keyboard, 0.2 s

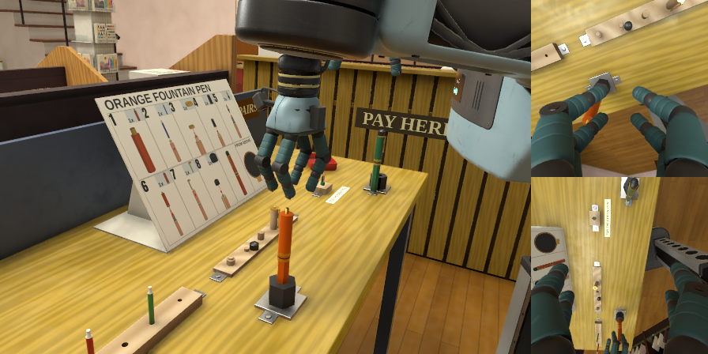R 213 67 902, 0 100 0, 91 0 -42, 112, tips 19 -66 131, 19 66 131, -19 66 131, -19 -66 131. L 50 220 593, 0 100 0, 75 0 66, 29, tips 18 22 131, 19 -23 131, -19 -22 132, -19 22 131. Base. Camera 397, 1 34 94, 100 -4 0

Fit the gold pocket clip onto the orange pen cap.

L> d1 f8 w28 q21
